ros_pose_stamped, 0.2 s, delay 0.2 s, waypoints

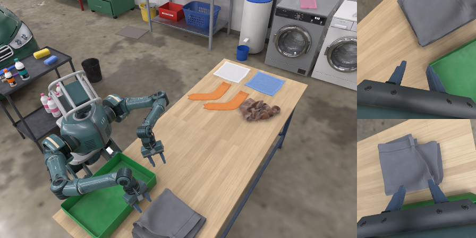R 624 -142 211, 30 8 -95, -1 -100 -9, 56. L 518 81 211, 34 0 -94, -65 -72 -24, 49. Base. Camera 1165 -489 1350, -47 55 -69, 78 62 -4
right_pose: {position: {x: 0.6238, y: -0.1421, z: 0.2107}, orientation: {x: -0.987, y: 0.010, z: -0.153, w: 0.043}}
right_gripper: {position: 0.0556}
left_pose: {position: {x: 0.5184, y: 0.0812, z: 0.2113}, orientation: {x: -0.915, y: 0.365, z: -0.161, w: 0.067}}
left_gripper: {position: 0.0490}
base: {forward: 0.0000, left: 0.0000, turn_left: 0.000}

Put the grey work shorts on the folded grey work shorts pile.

right_pose: {position: {x: 0.6519, y: -0.1454, z: 0.1607}, orientation: {x: -0.992, y: -0.005, z: -0.121, w: 0.023}}
right_gripper: {position: 0.0249}
left_pose: {position: {x: 0.5183, y: 0.0809, z: 0.2109}, orientation: {x: -0.915, y: 0.365, z: -0.161, w: 0.067}}
base: {forward: 0.0000, left: 0.0001, turn_left: 0.000}
